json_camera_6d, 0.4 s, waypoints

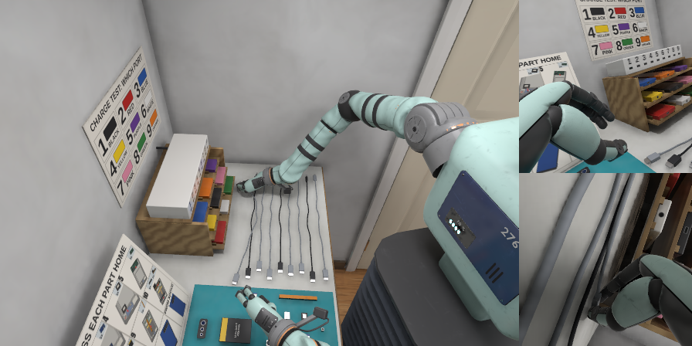R -63 40 1179, -52 -6 85, -78 44 -44, 2, tips 13 28 104, 13 49 105, 5 37 60. L -11 283 751, -17 -1 99, 84 52 15, 26, tips 13 -20 104, 18 -58 105, 4 -58 105. Base. Camera 875, 0 -70 -71
{"right": {"position": [-0.063, 0.040, 1.179], "rotation": [0.345, 0.898, 0.273, -0.783, 0.436, -0.443], "gripper": 0.002, "thumb": [0.013, 0.028, 0.104], "index": [0.013, 0.049, 0.105], "middle": [0.005, 0.037, 0.060]}, "left": {"position": [-0.011, 0.283, 0.751], "rotation": [0.512, -0.855, 0.078, 0.842, 0.518, 0.148], "gripper": 0.026, "thumb": [0.013, -0.020, 0.104], "index": [0.018, -0.058, 0.105], "middle": [0.004, -0.058, 0.105]}, "base": [0.000, 0.000, 0.000]}

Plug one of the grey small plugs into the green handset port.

{"right": {"position": [-0.063, 0.042, 1.180], "rotation": [0.349, 0.897, 0.272, -0.783, 0.438, -0.441], "gripper": 0.000, "thumb": [0.014, 0.035, 0.102], "index": [0.014, 0.043, 0.104], "middle": [0.005, 0.037, 0.056]}, "left": {"position": [-0.010, 0.283, 0.751], "rotation": [0.513, -0.855, 0.078, 0.842, 0.518, 0.148], "gripper": 0.026, "thumb": [0.013, -0.020, 0.104], "index": [0.018, -0.059, 0.105], "middle": [0.004, -0.057, 0.105]}, "base": [0.000, 0.000, 0.000]}
